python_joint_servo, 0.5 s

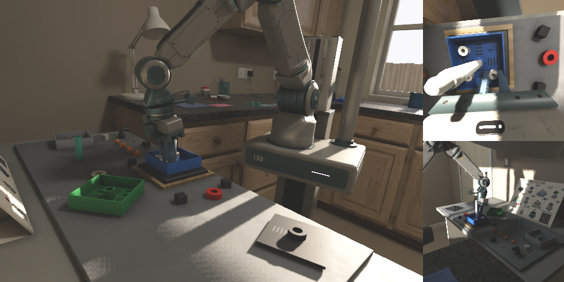R joints 7 36 -21 104 12 55 -19, 480 -181 60, -21 6 -97, 25 97 1, 19. Torso joints 475. Camera 965 258 295, -81 -53 -26, -56 83 7
arm.servo_j([0.118, 0.636, -0.366, 1.817, 0.217, 0.957, -0.338])
arm.gripper.move(0.019)
torso.move(0.475)

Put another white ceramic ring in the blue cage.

arm.servo_j([0.119, 0.641, -0.364, 1.817, 0.219, 0.952, -0.338])
arm.gripper.move(0.034)
